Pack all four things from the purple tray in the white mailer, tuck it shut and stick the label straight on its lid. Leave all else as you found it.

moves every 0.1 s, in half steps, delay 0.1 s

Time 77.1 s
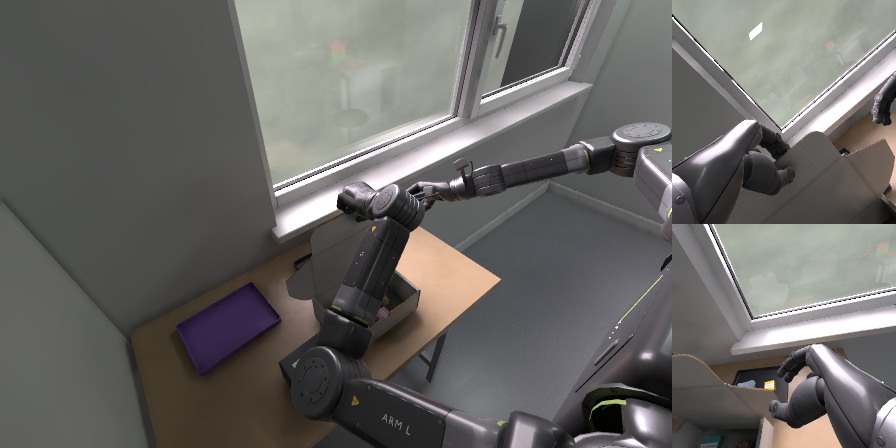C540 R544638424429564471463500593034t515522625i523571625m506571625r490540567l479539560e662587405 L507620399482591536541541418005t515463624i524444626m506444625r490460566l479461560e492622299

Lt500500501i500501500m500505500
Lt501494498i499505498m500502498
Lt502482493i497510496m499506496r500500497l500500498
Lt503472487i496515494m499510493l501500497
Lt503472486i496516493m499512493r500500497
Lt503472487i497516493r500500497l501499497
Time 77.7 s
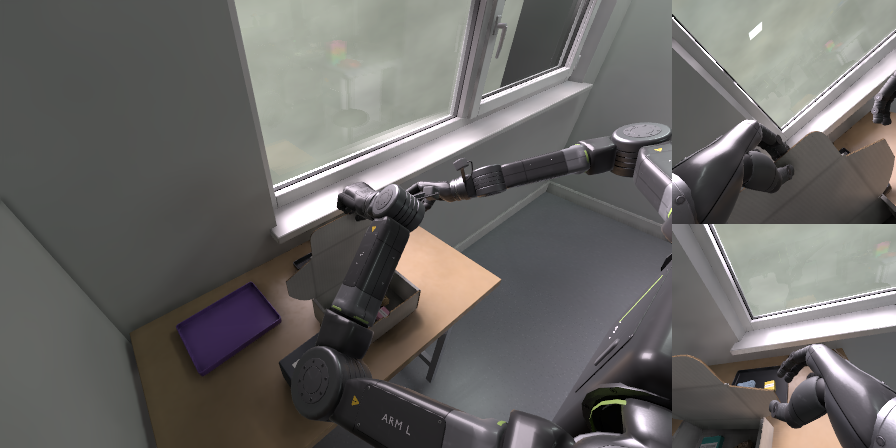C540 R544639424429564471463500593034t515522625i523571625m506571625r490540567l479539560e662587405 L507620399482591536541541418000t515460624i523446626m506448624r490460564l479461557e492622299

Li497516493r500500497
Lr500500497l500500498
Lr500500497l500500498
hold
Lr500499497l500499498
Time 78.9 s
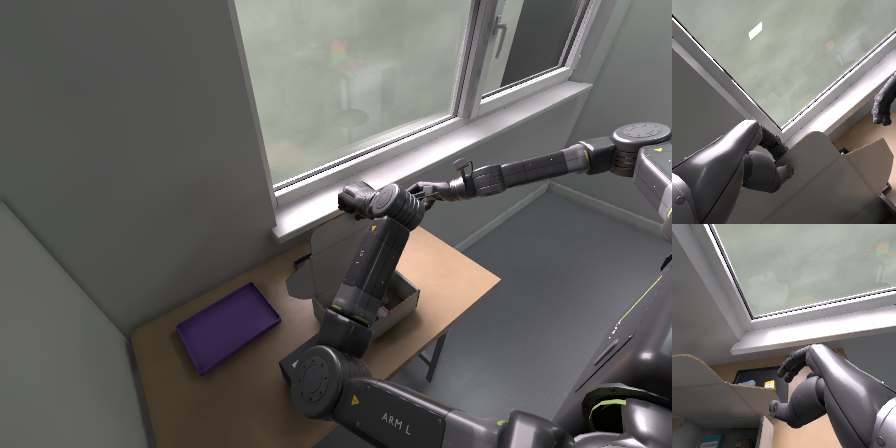C540 R544638424429564471463500593034t515522625i523571625m506571625r490540567l479539560e662587405 L507620399482591536541541418000t515460624i521446625m508448624r490458557l478458551e492622299

L504502487516500507500
L504504487516500507500
L506504489517500508500
L507504487517500508500
L508506486520500511500t502473487r500499500
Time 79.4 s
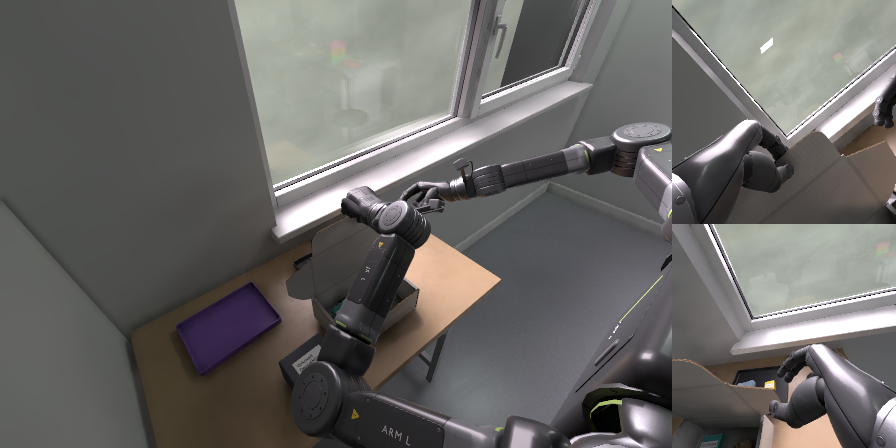C540 R544638424429564471463500593034t515522625i523571625m506571625r490540567l479539560e662587405 L508620397476585547538553424000t515460624i521446625m508448624r490458556l478458551e492626295

L508508483523500511500
L508510483527500513500
L508512483527500513500
L507514484525500514500
L507514484525500514500
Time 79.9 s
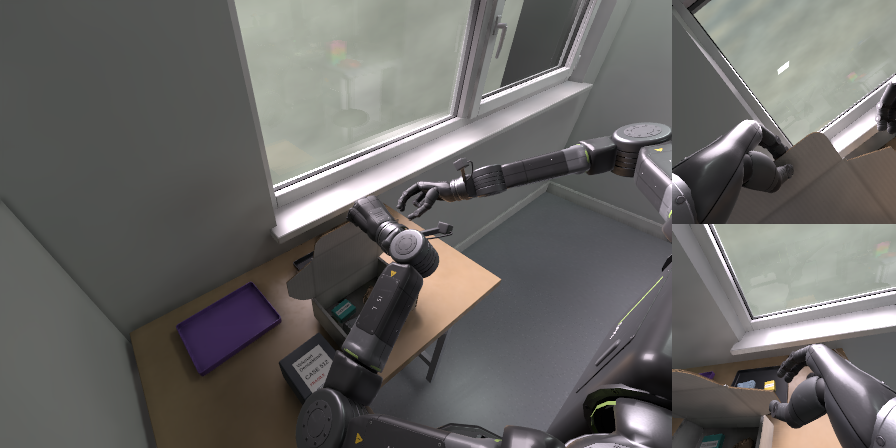C540 R544638424429564471463500593034t515522625i523571625m506571625r490540567l479539560e662587405 L510621394468570563532571437000t515460623i521445626m508448624r490457556l478458551e494636286

L507516484527500513500e511534460
L508518483528500514500
L508522483530500515500
L510528482530502515500
L508530480533502515500
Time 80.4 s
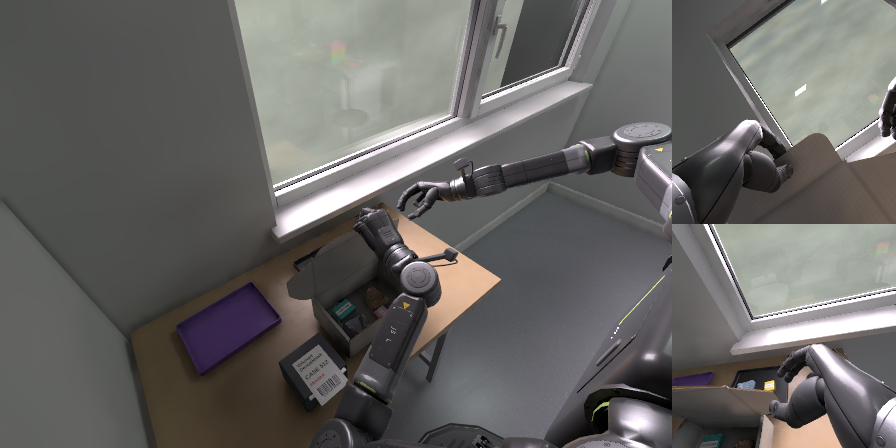C540 R544638424429564471463500593034t515522625i523571625m506571625r490540567l479539560e662587405 L512623392461552576523585453000t515459623i521445626m508447624r490457556l478458551e496642279

L508532480533500515500
L507538484533500515500t502475488m497514493
L506542486531500514500e528532472
L504548487530500515500e523522480
L504550490530500515500t501481491i499514494m497512494
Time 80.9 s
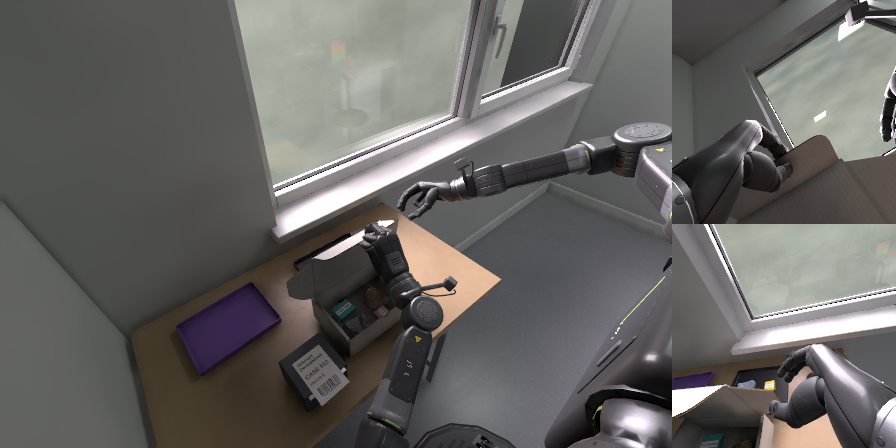C540 R544638424429564471463500593034t515522625i523571625m506571625r490540567l479539560e662587405 L515629388456523587510597479000t514458623i521446626m508447624r490457556l478458551e505653269

L501550493527500513500t500493498i500504499m499504499
L499546496523500511500t500501500i500499500m500499500
L497540500517500508500i499498500
L496538501513500507500t500499500i499500500m500501500
L496532501510502504500t500500499i499500500m500501500
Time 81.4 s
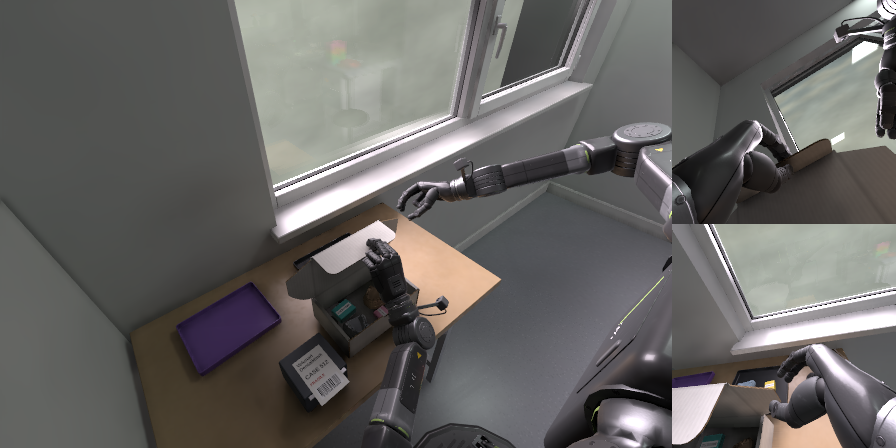C540 R544638424429564471463500593034t515522625i523571625m506571625r490540567l479539560e662587405 L515638387455503589501600497002t514460623i522443626m509444625r490457556l478458551e508654270

L497528500t500503500i499498500m500499499
L500516497t500510500i500492499m500492499r500501502l500501501
L504504490497498497500t501505501i501497499m499497499r500500503
L510482476492498494500t501508501i502493498m498494499r500501504l501502505
L517460460484500493500m498497499l501501504
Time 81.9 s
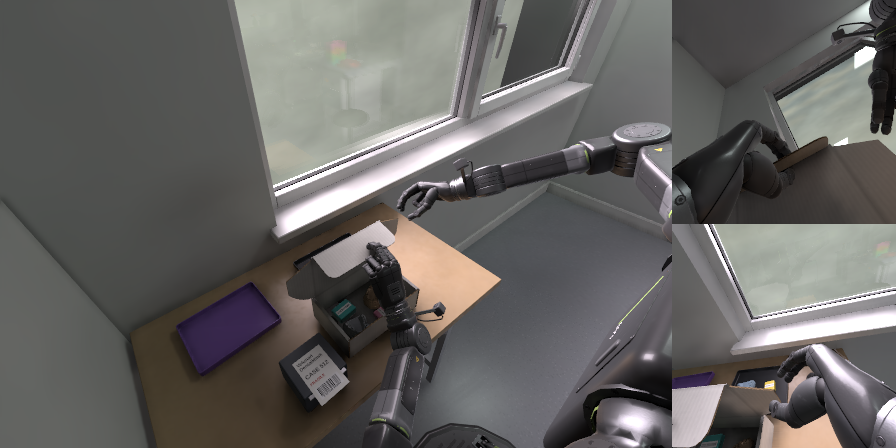C540 R543638424429564471463500593034t515522625i523571625m506571625r490540567l479539560e662587405 L516641386455501589500600499016t515467624i522436626m508436625r490457558l478459552e508655271

L525436438475500486500t500510500i502490498m498491499r500503504
L525424424467500479500i501491499m498491499r500502504l500500502e490500431
L490422417467506465500i501495500m499494500e469482429
L445430422470512453500i500501501m500500501r500500502l500500502e436450428
L402440431474512443500m501503501r500500502l501500502e414420425
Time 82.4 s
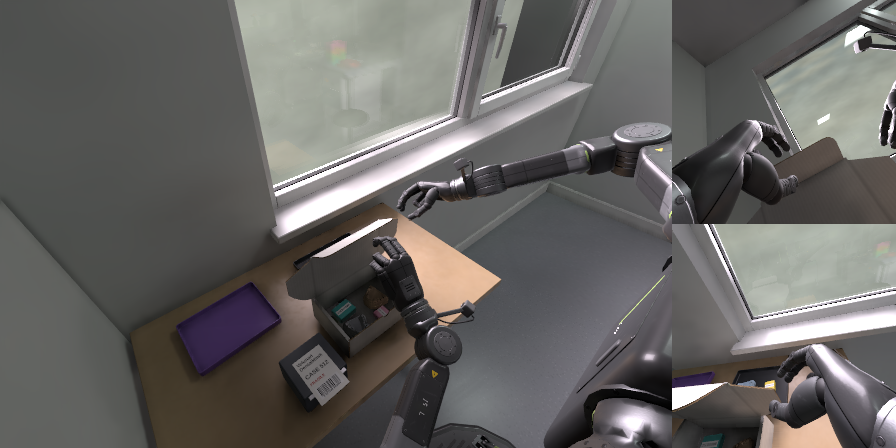C540 R544638424429564471463500593034t515522625i523571625m506571625r490540567l479539560e662587405 L518627371460529587518595476037t515477624i524425624m505425624r490460564l478461557e505654257

R497498497 L382450442476510436500i499503501e402394425
L374468454476508434500l501500502
L373480464474506432500r500500501
L378498475473506434500
L381514486473506434500
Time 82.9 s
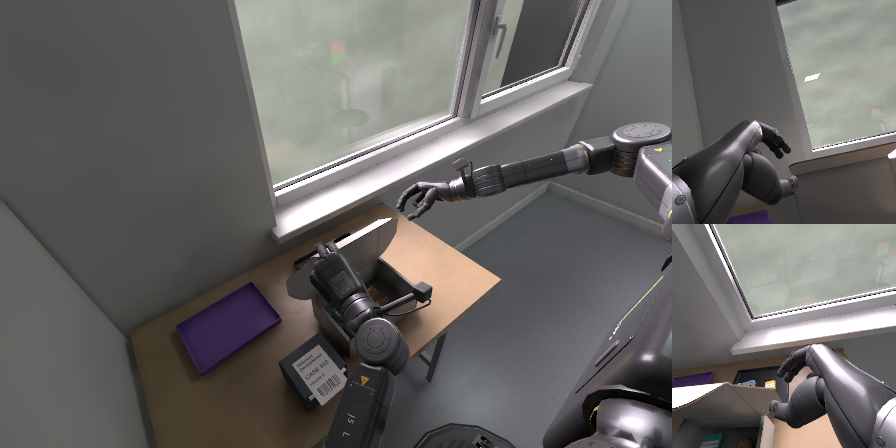C540 R543638424429564471463500593034t515522625i523571625m506571625r490540567l479539560e662587405 L488620359494562578562564454034t515477624i523429625m506429625r490460566l479461559e483625237

L388534496474508435500
L398546503479510436500e475426492
L410554509480510441500e477442509
L422558513483508446500
L438556514486508455500
